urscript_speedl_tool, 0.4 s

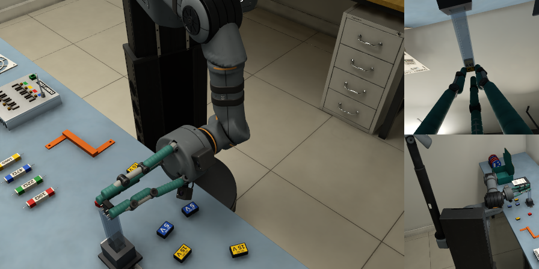R -150 533 418, -70 -10 -71, 57 53 -63, 25. Base. Camera 705, 0 68 73, 100 0 0

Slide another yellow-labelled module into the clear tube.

speedl(in_tool([0.000, 0.000, 0.000, 0.00, 0.00, 0.00]), a=5)
rq_move(176)
set_base([0.000, 0.000, 0.000])
